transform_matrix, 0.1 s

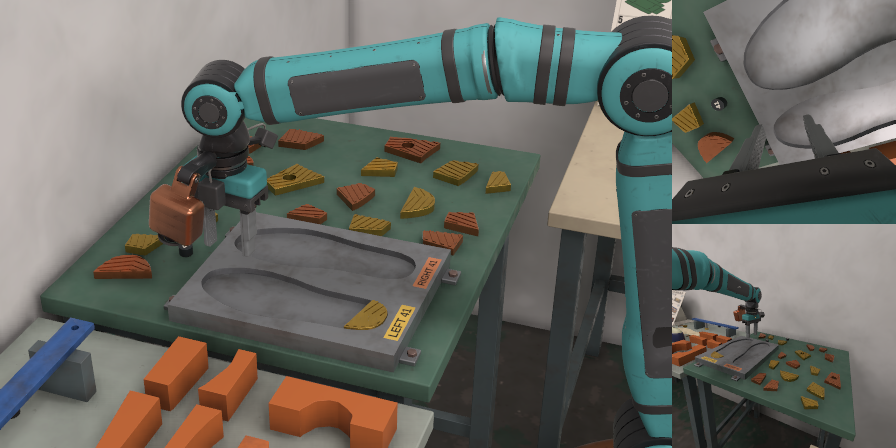R 679 176 76, 0 0 -100, -100 0 0, 53. Camera -86 1304 930, 40 -76 -52, -89 -46 -1
matrix: -0.001 -1.000 -0.004 0.679 -1.000 0.001 0.004 0.176 -0.004 0.004 -1.000 0.076; gripper: 0.053

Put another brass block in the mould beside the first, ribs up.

matrix: 0.034 -0.999 0.004 0.762 -0.999 -0.034 -0.004 0.169 0.004 -0.004 -1.000 0.073
